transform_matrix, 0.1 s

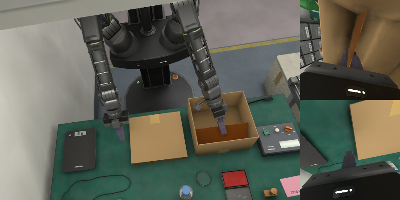R 565 -193 886, 42 0 -91, 0 100 0, 0. L 602 281 906, 52 22 -83, -85 0 -53, 16. Camera 1010 28 1969, -50 -5 -86, 9 99 -12
right matrix: -0.906 -0.002 0.423 0.565 -0.002 1.000 0.000 -0.193 -0.423 0.000 -0.906 0.886; gripper: 0.000
left matrix: 0.115 -0.849 0.517 0.602 -0.975 0.002 0.220 0.281 -0.188 -0.529 -0.827 0.906; gripper: 0.016

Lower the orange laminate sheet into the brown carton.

right matrix: -0.906 -0.002 0.423 0.565 -0.002 1.000 0.000 -0.193 -0.423 -0.001 -0.906 0.886
left matrix: 0.114 -0.849 0.517 0.602 -0.975 0.003 0.220 0.281 -0.188 -0.529 -0.827 0.906
